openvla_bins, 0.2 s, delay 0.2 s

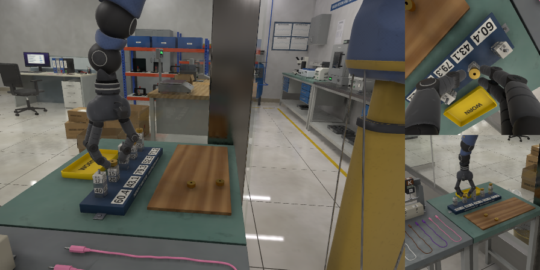R -248 62 693, -3 95 30, -76 17 -63, 27, tips 0 -25 176, 15 25 178, -15 24 178. Base. Camera 373, 3 -95 -31

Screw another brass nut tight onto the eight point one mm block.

127 128 127 131 52 103 45 128 128 128 128 128 128 128 128 128 128 128 128
